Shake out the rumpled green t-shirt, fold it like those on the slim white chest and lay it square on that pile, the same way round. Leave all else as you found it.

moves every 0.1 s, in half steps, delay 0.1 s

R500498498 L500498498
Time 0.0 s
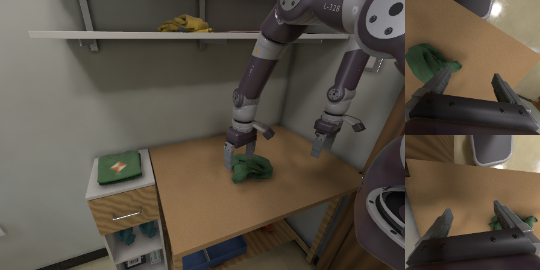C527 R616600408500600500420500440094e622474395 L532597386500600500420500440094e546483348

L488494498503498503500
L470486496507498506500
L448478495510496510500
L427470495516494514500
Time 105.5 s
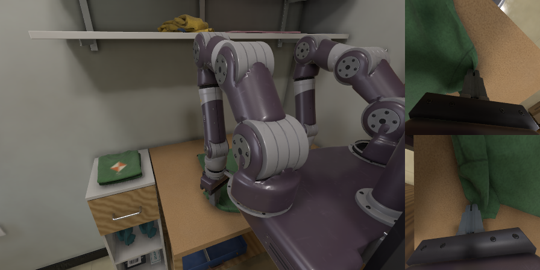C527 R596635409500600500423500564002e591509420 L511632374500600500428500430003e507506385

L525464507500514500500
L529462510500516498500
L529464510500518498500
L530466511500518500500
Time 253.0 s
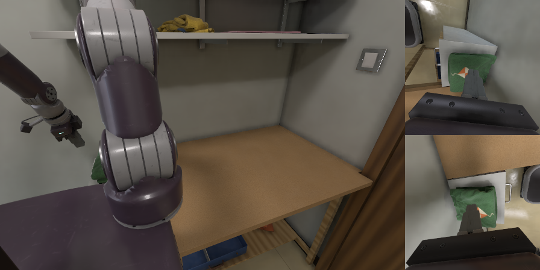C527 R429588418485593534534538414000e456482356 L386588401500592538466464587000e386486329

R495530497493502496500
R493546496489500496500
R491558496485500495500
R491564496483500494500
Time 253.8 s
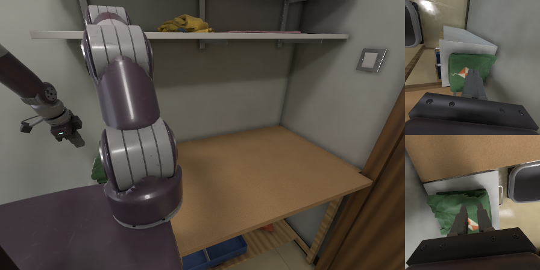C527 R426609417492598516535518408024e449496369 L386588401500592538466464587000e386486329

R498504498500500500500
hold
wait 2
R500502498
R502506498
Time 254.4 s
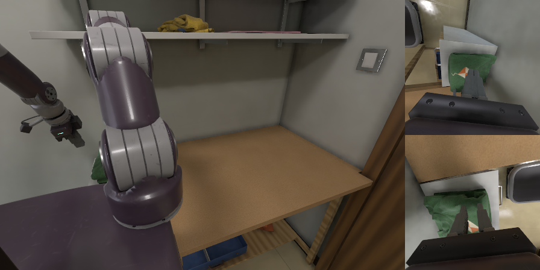C527 R426611417493598516535517408024e448498370 L386588401500592538466464587000e386486329

R503510497
R501510496
R500508498
R500508498
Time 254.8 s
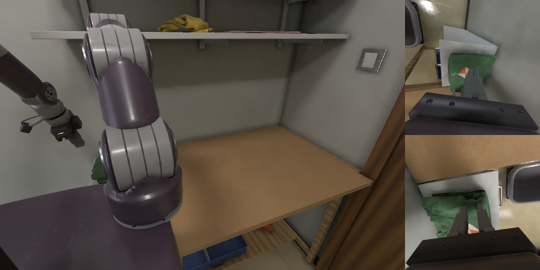C527 R426613417493598516535517408024e448500371 L386588401500592538466464587000e386486329

R501510496
R501510496
R500510498
R500508498
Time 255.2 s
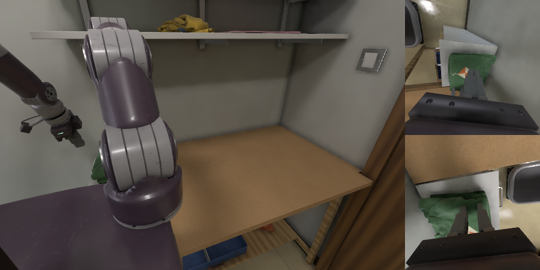C527 R426616416493598516535517408024e447502372 L386588401500592538466464587000e386486329

R501508496
R501510496
R501510496
R500510498
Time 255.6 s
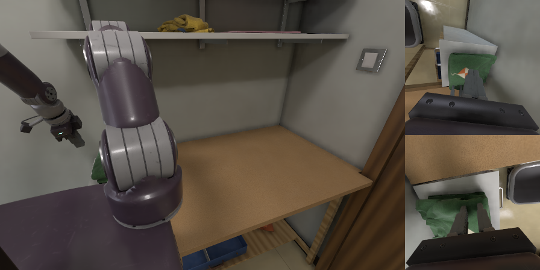C527 R426618416493598516535517408024e447503372 L386588401500592538466464587000e386486329

R500510498
R502508498
R503508497
R501510496
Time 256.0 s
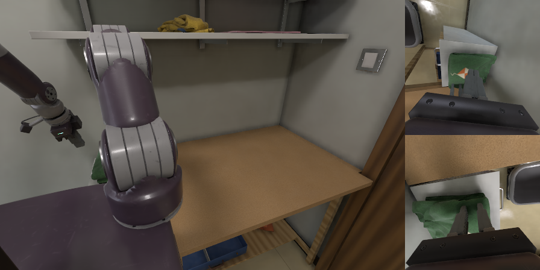C527 R427620416493598516535517408024e447505373 L386588401500592538466464587000e386486329

R501510496500498500500
R501510496
R500510498
R500496498
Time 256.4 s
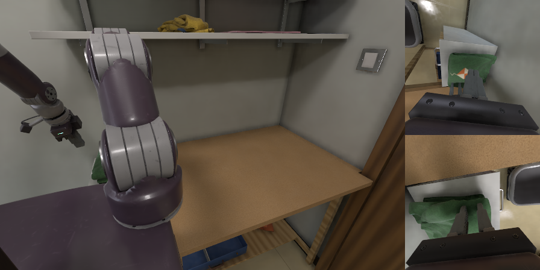C527 R427622416493598516536517408024e446506374 L386588401500592538466464587000e386486329

hold
hold
hold
hold
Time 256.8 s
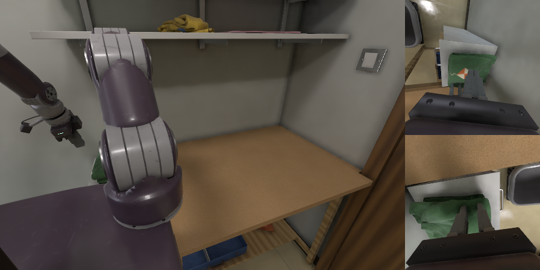C527 R427622416493598516536517408024e446506374 L386588401500592538466464587000e386486329

hold
R500486498
R501468496502500500500
R503450495504500501500
R503438495503500503500
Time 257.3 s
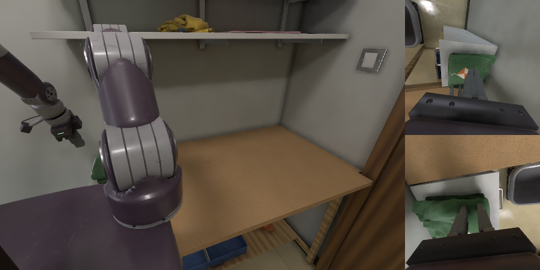C527 R427617416492598517536518408024e448501371 L386588401500592538466464587000e386486329

R503444495503502503500
R503460497
R500480498
hold
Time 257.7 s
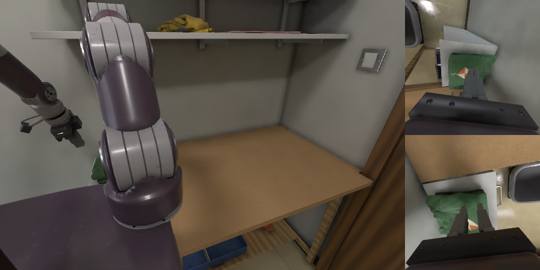C527 R428607415491598519535521409024e450494367 L387588401500592538466464587000e386486329

hold
hold
R504484491502500500540 L505496487498500500540
R510470484502498500540 L508494473498500500540
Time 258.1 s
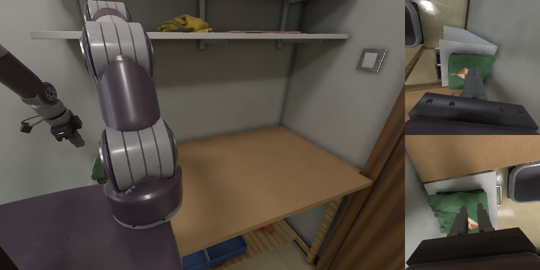C527 R427607415491598519535521409024e450494367 L386588401500592538466464587000e386486329

R516456475502498500540 L513492460496500499540
R519448467504500501540 L517492450494500499540
R520448461504500501500 L517492446492500498540
R523452458502500500500 L517492446492500498500
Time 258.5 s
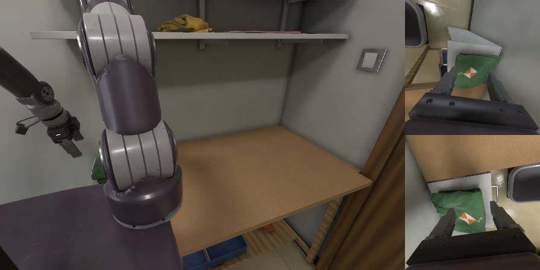C527 R431598410490597521535523409093e453487360 L389587393501594535466467588081e387483325

R524458456502500500500 L519492449492500498500
R524462452 L519492447493500496500
R526466446500500500500 L517492446493500496500
R525472442500500500500 L517492448492500498500
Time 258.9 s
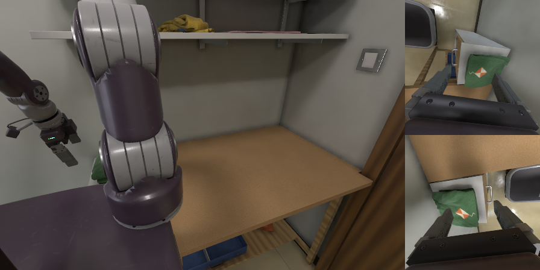C527 R436589401490597523535525410094e459478349 L393585382502595530466472590094e388479318

R521480451500500500500 L513494458494500499500
R514486464500500500500 L509496469494500499500
R508494479 L505498485
hold
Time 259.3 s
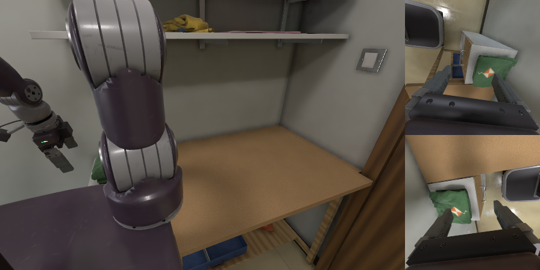C527 R440584391489596524535527410094e463473339 L396584373503596526465476591094e389477313

hold
hold
hold
hold
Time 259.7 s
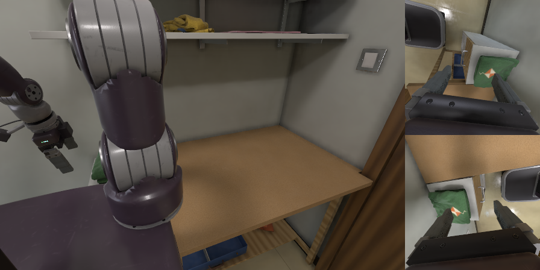C527 R441584390489597524535526410094e464473339 L396584373503597525465477591094e389476313

hold
L500498498
hold
hold
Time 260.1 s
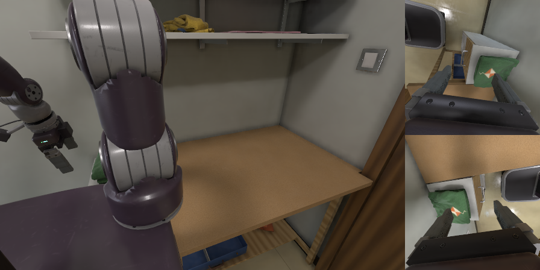C527 R441584390489597524535526410094e463473339 L396584373503597525465477591094e389476313

hold
hold
hold
hold
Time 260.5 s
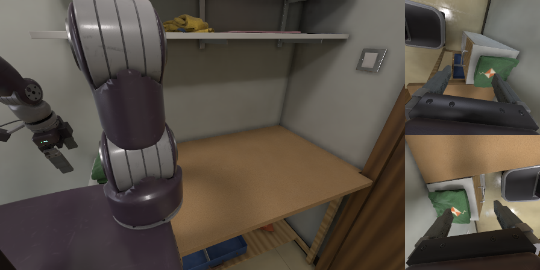C527 R441584390489597524535526410094e463473339 L396584373503597525465477591094e389476313

done
